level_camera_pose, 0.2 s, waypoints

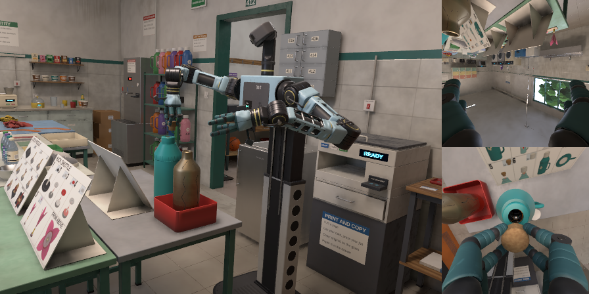R -219 205 1612, 0 100 0, -45 0 89, 22, tips 19 -19 130, 19 19 130, -19 18 130, -19 -19 130. L -20 153 1169, -96 24 11, -11 1 -99, 112, tips 18 86 119, 19 -87 118, -19 -87 119, -19 87 119. Base. Camera 590, 1 19 98, 100 -5 0
R445551653500600500455500589022t500500500i500500500m500500500r500500500 L495538542404524511489501401112t500500500i500500500m500500500r500500500 B500500500

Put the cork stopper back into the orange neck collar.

R442556652500600500455500589007t500505498i501489496m501491497r501513495
